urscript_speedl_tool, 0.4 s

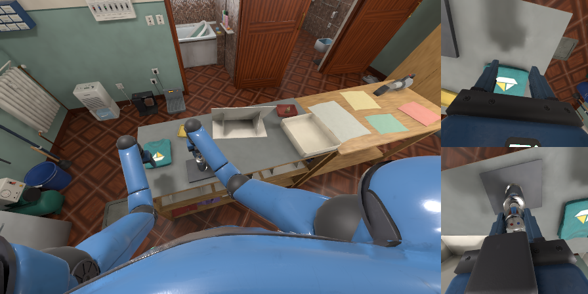R -120 705 430, 0 100 -1, -97 0 -25, 37. L -403 741 367, 0 100 0, -96 0 -27, 60. Base. Camera 899, 0 83 56, 100 0 0

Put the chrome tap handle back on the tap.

speedl(in_tool([0.000, -0.001, 0.052, 0.00, 0.00, 0.00]), a=5) # right
rq_move(180) # right
speedl(in_tool([0.000, 0.000, 0.000, 0.00, 0.00, 0.00]), a=5) # left
rq_move(92) # left
set_base([0.000, 0.000, 0.000])
